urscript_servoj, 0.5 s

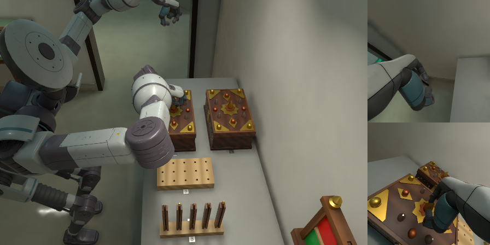R joints 147 16 -104 119 -114 76 -81, 622 158 161, 1 1 -100, 98 17 1, 10, tips 24 36 134, 26 77 135, 9 56 78. L joints 152 83 -84 112 70 -103 60, 623 557 375, -1 0 -100, -77 -64 1, 10, tips 24 -37 133, 26 -79 135, 9 -54 93. Torso joints 289. Base. Camera 587 -807 1130, 6 66 -74, 100 -6 2
servoj([2.5595, 0.2828, -1.8112, 2.0800, -1.9958, 1.3293, -1.4155]) # right
rq_move(233) # right
set_thumb([0.024, 0.036, 0.134]) # right
set_index([0.026, 0.077, 0.135]) # right
set_middle([0.009, 0.056, 0.078]) # right
servoj([2.6482, 1.4454, -1.4630, 1.9522, 1.2267, -1.8009, 1.0471]) # left
rq_move(234) # left
set_thumb([0.024, -0.037, 0.133]) # left
set_index([0.026, -0.079, 0.135]) # left
set_middle([0.009, -0.054, 0.093]) # left
set_torso([0.289])
set_base([0.000, 0.000, 0.0000])

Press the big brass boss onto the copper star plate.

servoj([2.5408, 0.2731, -1.8438, 2.0774, -2.0294, 1.3101, -1.3946]) # right
rq_move(255) # right
set_thumb([0.028, 0.062, 0.119]) # right
set_index([0.031, 0.052, 0.121]) # right
set_middle([0.009, 0.056, 0.079]) # right
servoj([2.6449, 1.4440, -1.4657, 1.9482, 1.2253, -1.7965, 1.0462]) # left
rq_move(233) # left
set_thumb([0.024, -0.036, 0.133]) # left
set_base([0.000, 0.000, 0.0001])
